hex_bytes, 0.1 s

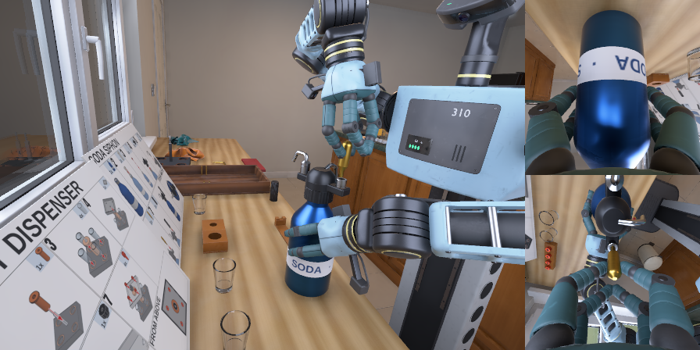R 158 83 433, 22 96 -20, 76 -4 65, 11, tips 19 -11 130, 19 16 130, -19 5 130, -19 -5 130. L 124 283 477, -30 57 77, -94 -1 -35, 84, tips 19 49 132, 19 -51 132, -19 -51 132, -19 51 132. Base. Camera 1253, 2 31 95, 100 -7 0

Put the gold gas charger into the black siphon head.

80280080F800800800FFF80080080080080080080080080080080080080080080080080080060F800800800800800800800800800800800800800800800
